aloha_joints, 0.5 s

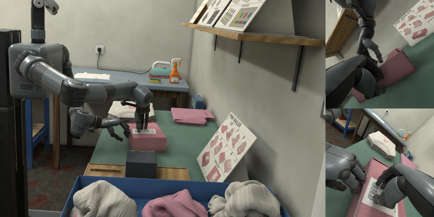R joints 61 50 -64 100 98 -55 -38, 550 -27 90, 1 2 -100, 1 100 2, 24, tips 15 27 123, 25 68 125, 6 67 125, -14 68 121. L joints 18 6 -71 90 -55 -95 92, 477 -47 46, 55 20 -81, -75 -29 -59, 16, tips 16 -30 123, 25 -63 125, 6 -63 125, -14 -64 120. Torso joints 643. Base. Camera 636 -1641 626, 1 97 -26, 100 1 8
[0.310, 0.110, -1.231, 1.579, -0.954, -1.658, 1.612, 0.17, 0.016, -0.030, 0.123, 0.025, -0.063, 0.125, 0.006, -0.063, 0.125, -0.014, -0.064, 0.120, 1.057, 0.878, -1.115, 1.743, 1.706, -0.958, -0.657, 0.25, 0.015, 0.027, 0.123, 0.025, 0.068, 0.125, 0.006, 0.067, 0.125, -0.014, 0.068, 0.121, 0.643, 0.000, 0.000, 0.000]

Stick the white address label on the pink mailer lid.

[0.311, 0.108, -1.231, 1.578, -0.953, -1.659, 1.611, 0.17, 0.017, -0.030, 0.123, 0.025, -0.063, 0.125, 0.006, -0.064, 0.125, -0.014, -0.064, 0.120, 1.106, 0.933, -1.102, 1.853, 1.692, -1.030, -0.535, 0.27, 0.018, 0.025, 0.124, 0.025, 0.068, 0.125, 0.006, 0.068, 0.125, -0.015, 0.068, 0.121, 0.643, 0.000, 0.000, 0.000]
